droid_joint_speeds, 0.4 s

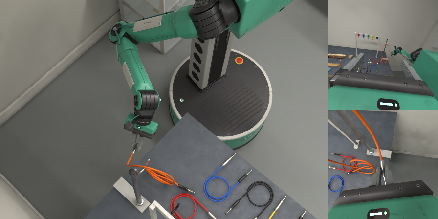R joints -48 27 63 132 -144 83 -140, 207 -673 193, 28 -49 -82, -87 -50 0, 12. L joints 54 26 -9 127 -74 75 -2, 423 81 604, 1 -99 -13, -100 -1 3, 110. Torso joints 688. Camera 738 -921 1809, -33 24 -91, 60 80 -1

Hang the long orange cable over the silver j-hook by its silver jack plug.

[0.08, -0.11, -0.44, -0.21, -0.41, -0.43, 0.08, 1.00, 0.01, 0.00, 0.00, 0.00, 0.00, 0.00, 0.00, 0.00, -0.002]
